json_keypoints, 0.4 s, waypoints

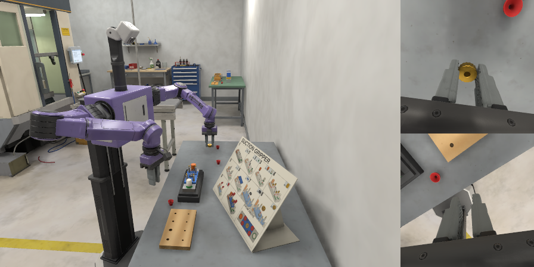R 388 -279 163, 0 0 -100, -10 -99 0, 18. L 389 372 69, 0 0 -100, 96 28 0, 27. Base. Camera 913 -1056 689, -36 87 -34, 93 37 -2
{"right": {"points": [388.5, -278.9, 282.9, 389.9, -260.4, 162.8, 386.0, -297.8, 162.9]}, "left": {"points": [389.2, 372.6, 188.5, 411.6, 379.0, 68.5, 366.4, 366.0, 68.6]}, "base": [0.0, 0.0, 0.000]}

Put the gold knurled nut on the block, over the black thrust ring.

{"right": {"points": [388.4, -279.1, 282.9, 389.9, -260.6, 162.8, 386.1, -298.0, 162.9]}, "left": {"points": [398.5, 316.8, 264.2, 413.9, 322.4, 144.0, 381.4, 310.4, 144.3]}, "base": [0.2, 0.0, 0.000]}
